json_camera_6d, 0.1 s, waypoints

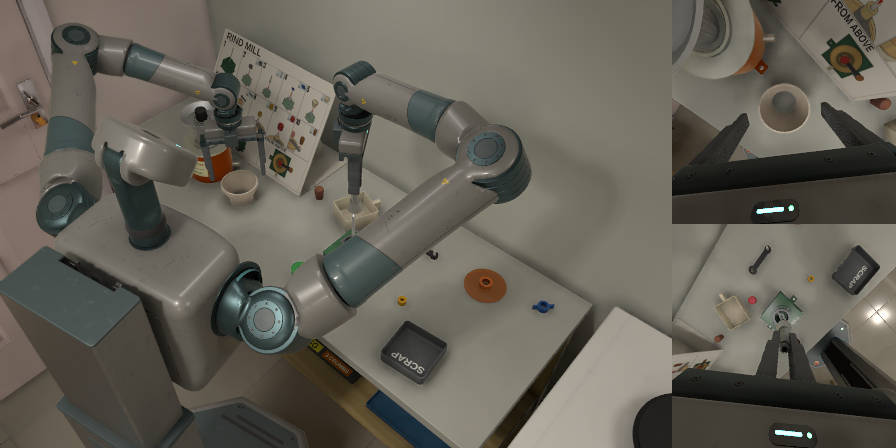R 41 -85 1360, 1 70 71, -18 70 -69, 15. L -266 -140 1681, 1 69 72, 99 -11 9, 126. Base. Camera 1217, 0 -69 -72
{"right": {"position": [0.041, -0.085, 1.360], "rotation": [0.983, 0.121, -0.136, -0.182, 0.705, -0.686], "gripper": 0.015}, "left": {"position": [-0.266, -0.140, 1.681], "rotation": [-0.146, -0.713, 0.686, 0.989, -0.112, 0.094], "gripper": 0.126}, "base": [0.000, 0.000, 0.000]}

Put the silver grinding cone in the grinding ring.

{"right": {"position": [0.038, -0.084, 1.368], "rotation": [0.983, 0.124, -0.132, -0.181, 0.708, -0.682], "gripper": 0.011}, "left": {"position": [-0.265, -0.140, 1.681], "rotation": [-0.146, -0.714, 0.684, 0.989, -0.108, 0.098], "gripper": 0.126}, "base": [0.000, -0.001, 0.000]}
